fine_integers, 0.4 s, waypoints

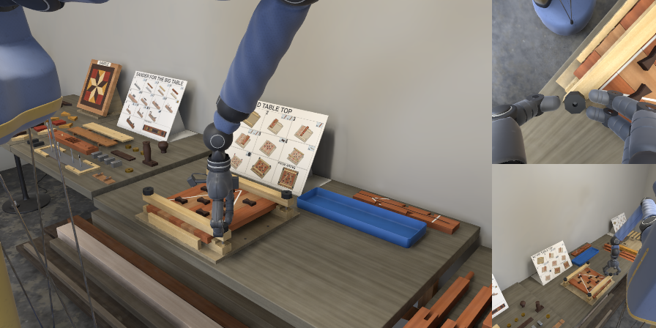R 257 -554 87, 0 1 -100, 97 23 0, 42, tips 0 -33 158, 15 32 160, -15 31 160. Base. Camera -776 -993 724, 88 31 -37, 32 -95 -2
25682,-55422,8667,-19419,-24637,-54,4213,0,-3282,15765,1517,3223,15971,-1517,3138,15992,0,0,0

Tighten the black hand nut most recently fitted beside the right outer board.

25704,-55399,9061,-19421,-24634,-56,4261,0,-3342,15900,1517,3150,15995,-1517,3239,15973,4,-5,1
